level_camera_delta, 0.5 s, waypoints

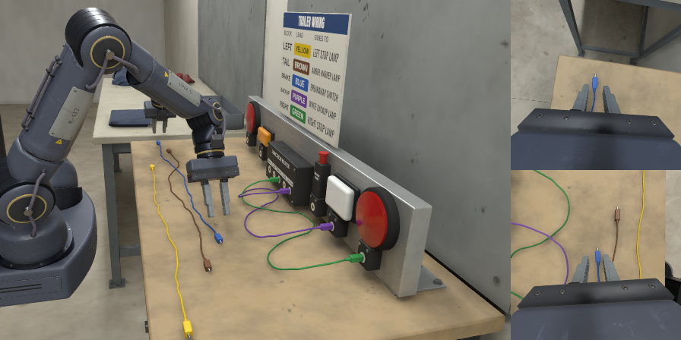R -66 426 925, 19 88 -43, -92 0 -39, 26. L -347 430 1649, -16 89 43, 94 0 34, 26. Base. Camera 496, 1 33 94, 100 -4 0

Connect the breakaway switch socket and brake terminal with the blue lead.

R496505500501500500500 L495503506500500500500 B500500500
